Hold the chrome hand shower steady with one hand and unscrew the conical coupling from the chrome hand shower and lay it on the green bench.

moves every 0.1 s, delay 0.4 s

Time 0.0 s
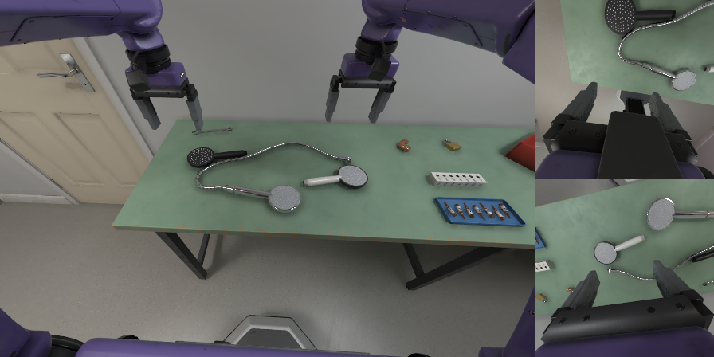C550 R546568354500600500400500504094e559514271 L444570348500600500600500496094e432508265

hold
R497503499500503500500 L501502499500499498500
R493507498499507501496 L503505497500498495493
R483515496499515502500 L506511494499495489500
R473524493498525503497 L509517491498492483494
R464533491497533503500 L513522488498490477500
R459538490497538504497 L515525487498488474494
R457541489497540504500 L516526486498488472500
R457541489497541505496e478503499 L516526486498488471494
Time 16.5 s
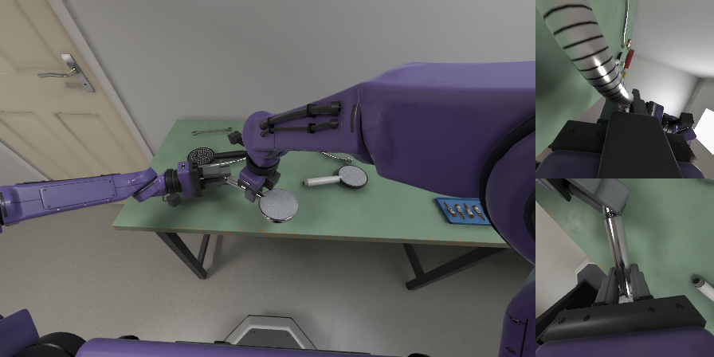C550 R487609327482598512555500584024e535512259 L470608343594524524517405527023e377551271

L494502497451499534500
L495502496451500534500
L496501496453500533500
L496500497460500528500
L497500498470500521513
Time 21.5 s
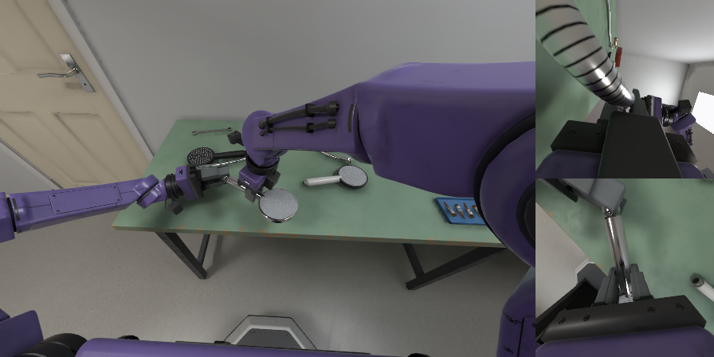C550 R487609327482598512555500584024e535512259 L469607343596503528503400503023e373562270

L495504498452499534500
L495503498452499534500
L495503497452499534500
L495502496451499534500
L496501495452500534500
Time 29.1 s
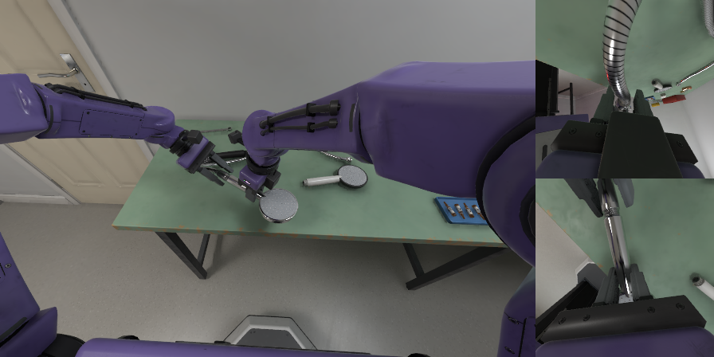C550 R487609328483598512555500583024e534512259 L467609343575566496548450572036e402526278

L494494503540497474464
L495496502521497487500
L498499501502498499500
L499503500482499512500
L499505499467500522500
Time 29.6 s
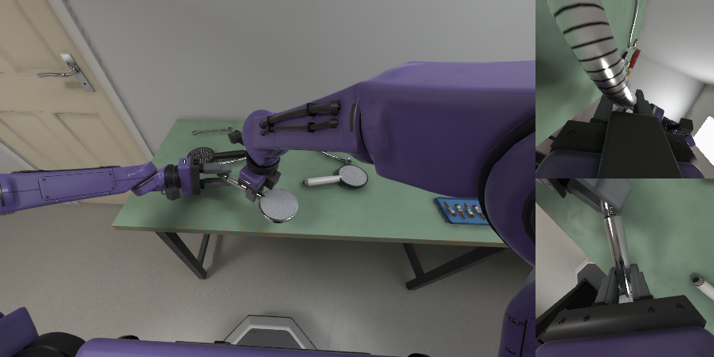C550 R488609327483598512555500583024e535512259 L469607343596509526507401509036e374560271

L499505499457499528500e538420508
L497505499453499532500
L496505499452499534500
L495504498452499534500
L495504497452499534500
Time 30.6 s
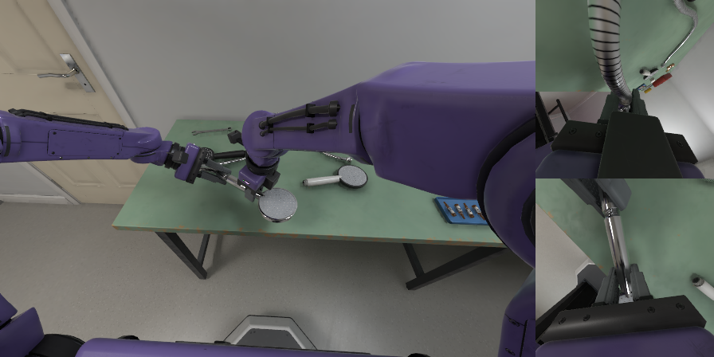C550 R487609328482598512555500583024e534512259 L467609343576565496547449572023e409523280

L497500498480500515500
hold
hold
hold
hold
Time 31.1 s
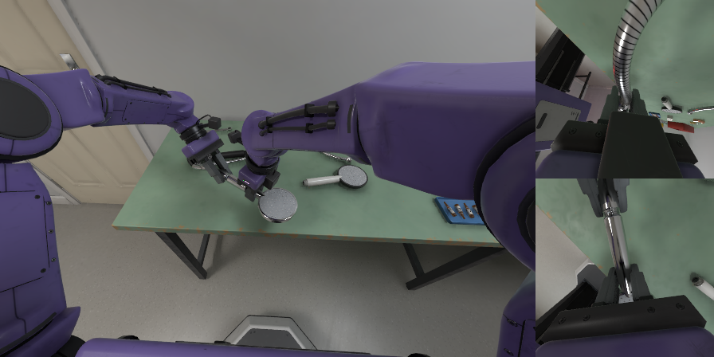C550 R487609328483598512556500583024e534512259 L466609341546576454554517583023e428530293

L500501501508501495513
L500501503517501488500
L502500504532501478500
L503499504545501470500
L503498505554501464500e431483457
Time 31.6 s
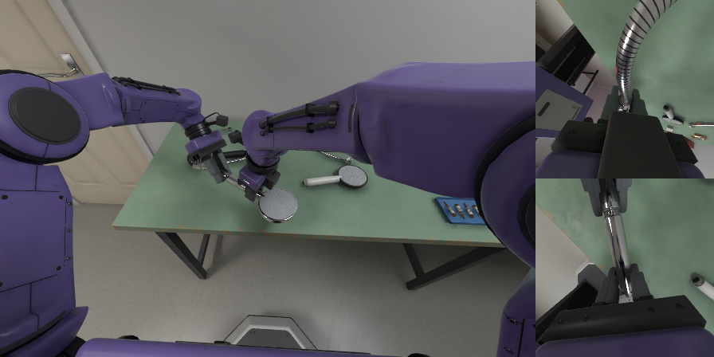C550 R487609328482598512556500583024e534512259 L466609341543575450553524581025e429531294

L503497504558500462500
L503496504559500461500
L504495503559500461500
L504494503558500461500
L501493502556499463500
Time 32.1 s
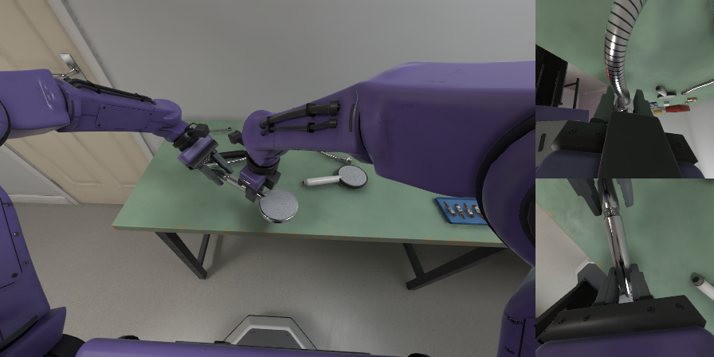C550 R487609328483598512555500583024e534512259 L467609343569571487552464578036e409524281

L497493503548498468500
L494494503537497476464
L495496502519497488500
L497499500500498500500
L499502500480499513500e505470496
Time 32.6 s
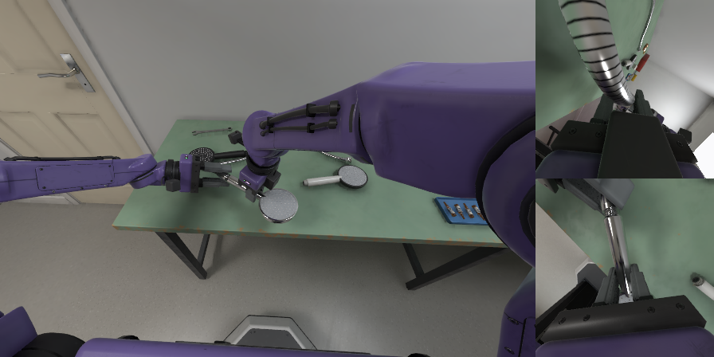C550 R488609327483598512555500583024e535512259 L470608343595518524514403520036e375557271

L499504499465500522500
L499505499457500529500
L497505499453499532500
L496505498452499533500
L495504498451498534500
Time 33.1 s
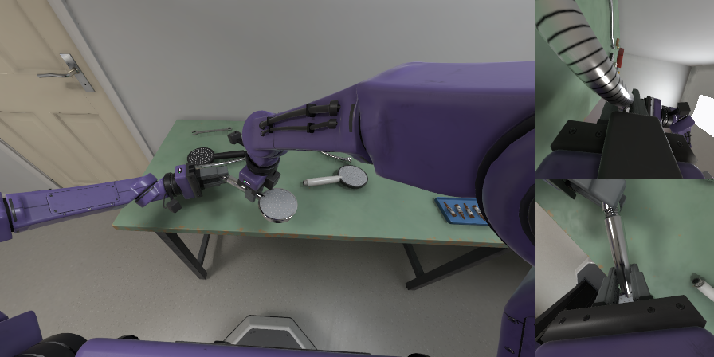C550 R487609327482598512555500584024e535512259 L469607344596509527507401509023e374557270

L495504497451499534500
L495502496451499534500
L496502496452499534500
L496501495453500533500
L497500496460500529500
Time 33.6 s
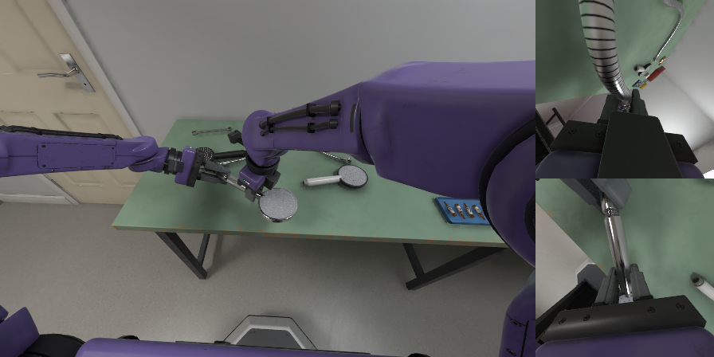C550 R487609328482598512555500583024e534512259 L467609343581559504543437565023e402526278

L497500497470500522513
L498500499488500509500
L500500500506500496500
L502500502526500482500e477478476
L503499503542500472500
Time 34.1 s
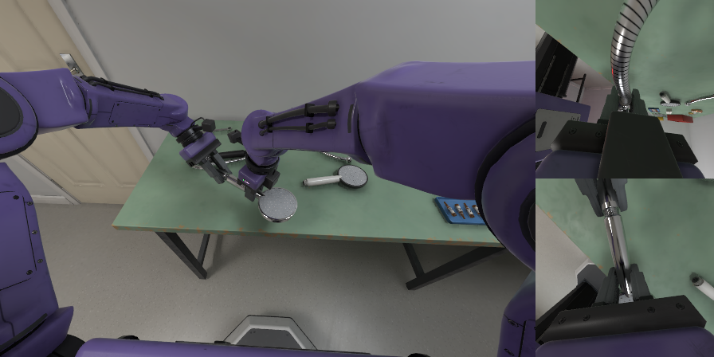C550 R487609328483598512556499583024e534512259 L466609341550576459555510583024e426529292

L503498505553500465500
L503497505558500462500
L503496505560500461500
L503495504560500461500
L504494503559500462500
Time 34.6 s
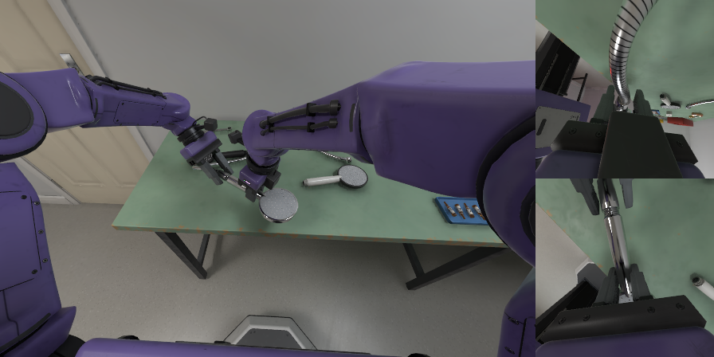C550 R487609327483598511555500583024e534512259 L466609342561575475554484583036e416523284

L502493502557500463500e427605480
L498493502549498468500e456588488
L494494503538497474464
L495496502520497486500
L497499501502498499500
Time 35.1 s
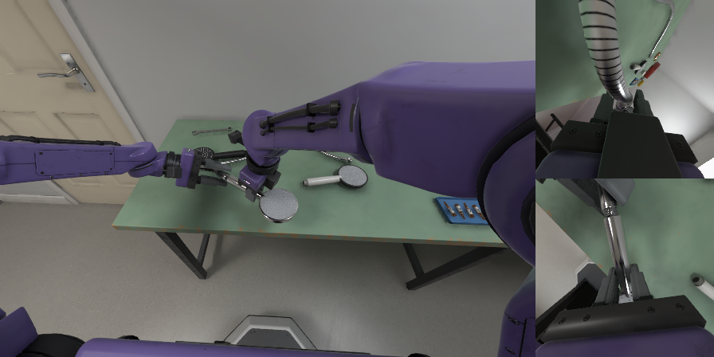C550 R487609328483598512555500583024e535512259 L469608343592532520524409535036e378549272

L499502500482500512500
L500504499467500522500
L499505499457500528500e537421508
L497505499453499532500e560407514
L496505498452499534500e580409519
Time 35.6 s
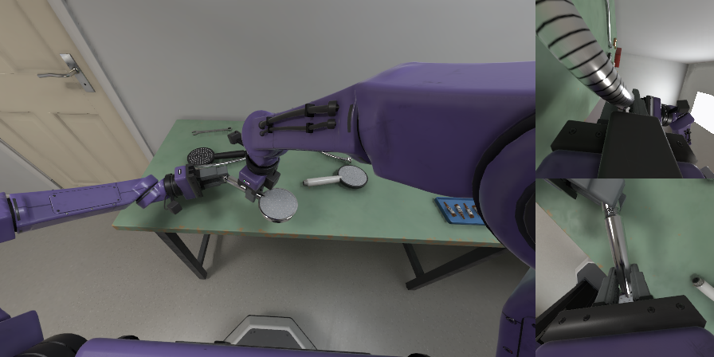C550 R487609327482598511555500584024e535512259 L468607344596501528501400500023e373562270

L496504498452499534500
L496503497452499534500
L496502496452499534500
L496502496452499534500
L496501495452500534500
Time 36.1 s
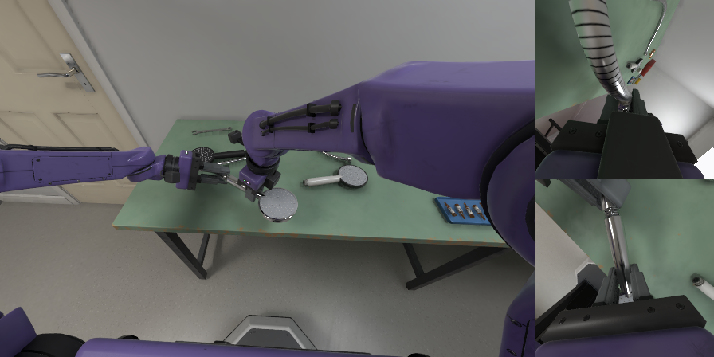C550 R487609327482598512555500583024e534512259 L468608343586550512536424555023e395530276

L497501496459500529500
L497500497468500523513
L498500499486500510500
L500500500504500498500
L502500501525500483500
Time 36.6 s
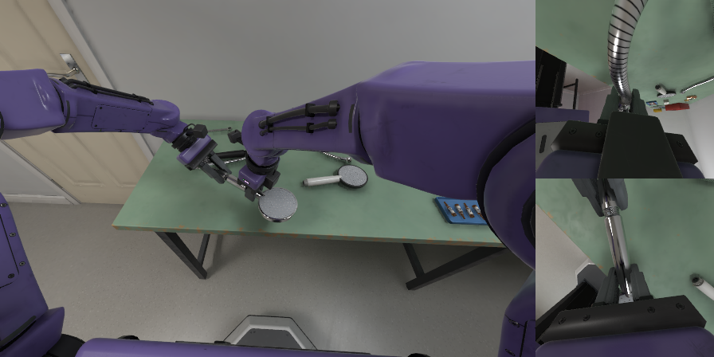C550 R487609328483598512556499583024e534512259 L466609342556576467555496583023e424527290

L503499503541500472500
L503498505552500465500e434481457
L503497505558500462500e416501458
L503496505560500462500e401531462
L503495504560500461500e394565467
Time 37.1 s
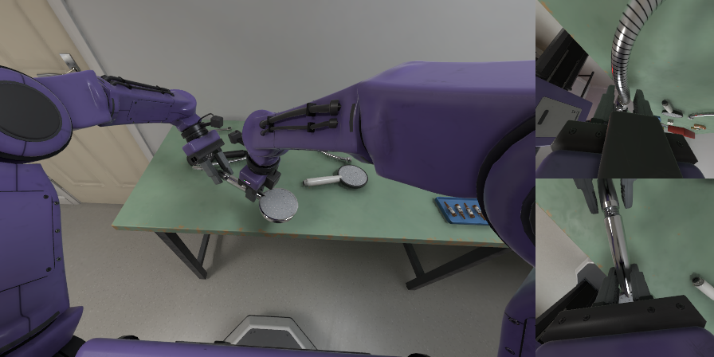C550 R487609327483598511555500583024e534512259 L466610341553577463555502584036e421526288

L504494503559500461500
L502493502558500461500
L498493502550498467500e453592488
L494494503540497474464
L494496502521497486500
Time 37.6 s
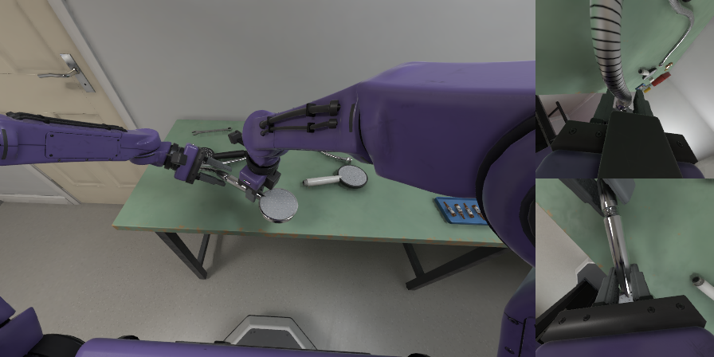C550 R487609328483598512555500583024e534512259 L468609344588546514534420550036e385539274

L497499501502498498500
L498502501482499512500
L498504500467499522500
L498505499457499529500e537421507
L496505499453498532500e560408514
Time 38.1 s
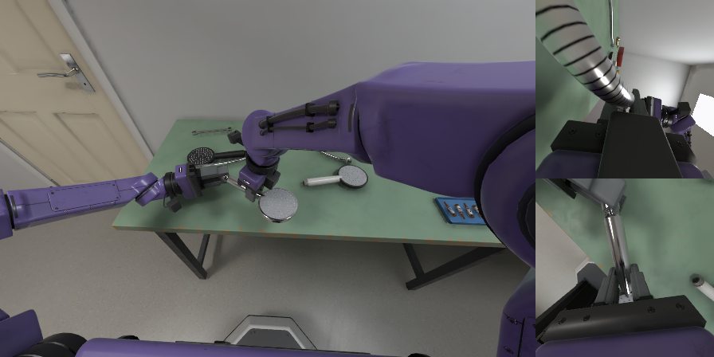C550 R487609328483598511554500584024e534513259 L468606344596499527499400497023e373563271

L495505499452498534500
L495504499452499534500
L495504498452499534500
L495503497452499534500
L495502496452499534500
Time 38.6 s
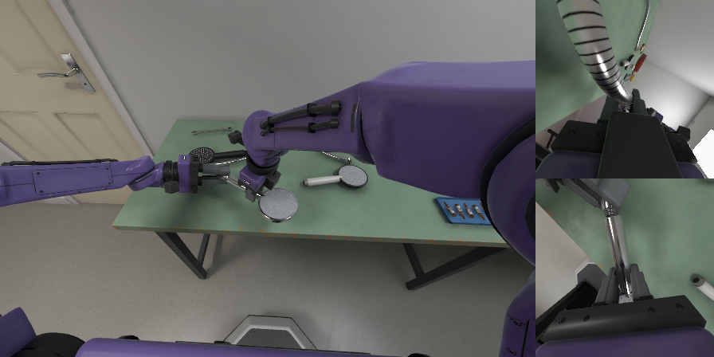C550 R487609327482598512555500584024e535512259 L468608343590540518529415544023e388535274

L495501496452500534500
L496501496459500529500
L496500497468500523500
L497500498480500515500
L497500499490501508500
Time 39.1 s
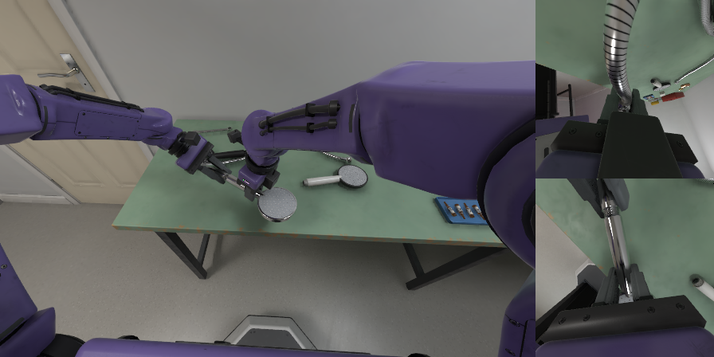C550 R487608328482598513556499583024e534512259 L466609342563574477554480582023e420524286

hold
hold
hold
L499501502508501495513
L499501503517501488500
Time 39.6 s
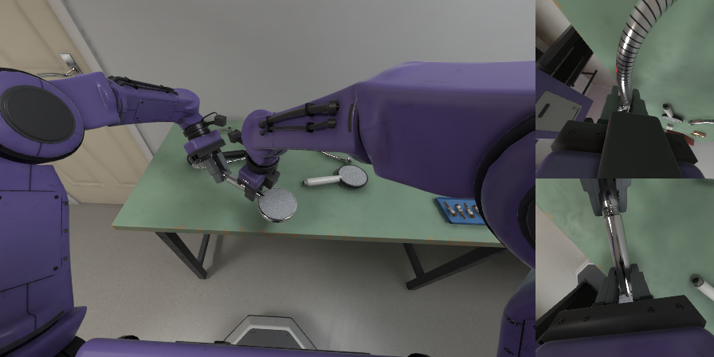C550 R487609328482598512556500583024e534512259 L466609341544575450553524582023e429531294

L501500504532501478500
L503499504544501470500
L503498505554501465500e432484457
L503497505558500462500e414506459
L503496504560500461500
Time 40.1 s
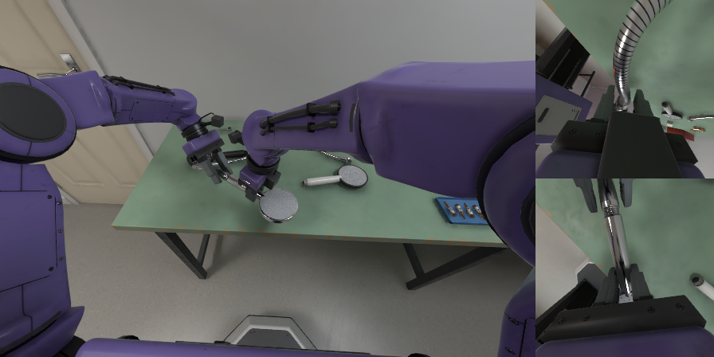C550 R487609327483598511555500583024e534512259 L465609342551576461555506584036e425528290

L504495503559500461500
L504494502558500461500
L502493502556500463500
L498493503548498468500
L495494503537497476464
